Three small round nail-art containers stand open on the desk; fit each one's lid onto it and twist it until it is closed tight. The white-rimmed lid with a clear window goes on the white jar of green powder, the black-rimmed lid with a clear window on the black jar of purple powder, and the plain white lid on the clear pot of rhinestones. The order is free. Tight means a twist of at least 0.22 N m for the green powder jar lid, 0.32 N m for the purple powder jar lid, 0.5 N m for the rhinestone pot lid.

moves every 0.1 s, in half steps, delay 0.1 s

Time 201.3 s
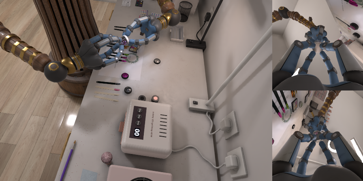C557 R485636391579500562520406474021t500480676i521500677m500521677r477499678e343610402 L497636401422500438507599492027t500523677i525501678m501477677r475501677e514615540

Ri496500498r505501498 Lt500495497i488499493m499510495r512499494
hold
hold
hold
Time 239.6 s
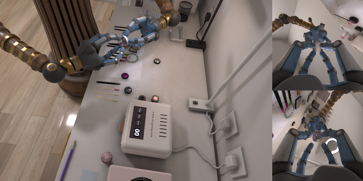C557 R483636391579500562513402483050t500465679i535500679m500535679r465500679e343610403 L496636401421500438516596479026t500523678i525500678m500477677r476500677e511617539

hold
hold
R498498500
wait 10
R501498504
R503498505
R504498507
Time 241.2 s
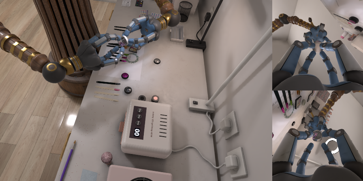C557 R483636390579500562513402483050t500465679i535500679m500535679r465500679e343610403 L496636401421500438516596479026t500523678i525500678m500477677r476500677e511617539

R504500507
R503500505
hold
R498498502
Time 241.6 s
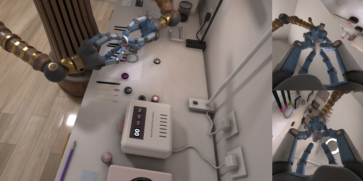C557 R484636391579500562513402483050t500465679i535500679m500535679r465500679e344611403 L496636401421500438516596479026t500523678i525500678m500477677r476500677e511617539

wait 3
Rt500504500i495500500m500495500r505500500
Rt500510500i489500500m500490500r510500500
Rt500512500i488500500m500488500r512500500
Rt500503499i495500498m500495498r505500498
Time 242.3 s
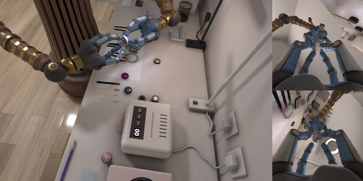C557 R484636391579500562513402483042t500469679i531500680m500531679r469500679e344611403 L496636401421500438516596479026t500523678i525500678m500477677r476500677e511617539

Rt500504497i493500496m500493496r507500496
Rm500495497
Rt500504499i494500498m500495498r506500498
hold
